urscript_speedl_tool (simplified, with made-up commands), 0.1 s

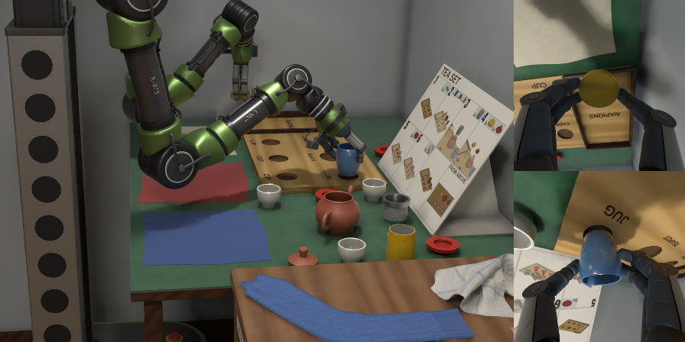R 230 690 1902, 41 82 41, -71 0 70, 48, tips 0 -33 145, 12 34 147, -12 32 147. L -31 651 2292, 0 100 -1, 8 1 100, 47, tips 0 32 145, 12 -33 146, -12 -31 146. Base. Camera 763, 1 36 93, 100 -2 0

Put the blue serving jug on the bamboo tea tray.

right: speedl(in_tool([0.010, -0.003, 0.006, 0.00, 0.00, 0.00]), a=5)
right: rq_move(187)
right: set_thumb([0.000, 0.000, 0.000])
right: set_index([0.000, 0.000, 0.000])
right: set_middle([0.000, 0.000, 0.000])
left: speedl(in_tool([0.000, 0.000, 0.000, 0.00, 0.00, 0.00]), a=5)
left: rq_move(189)
left: set_thumb([0.000, 0.000, 0.000])
left: set_index([0.000, 0.000, 0.000])
left: set_middle([0.000, 0.000, 0.000])
set_base([0.000, 0.000, 0.00])
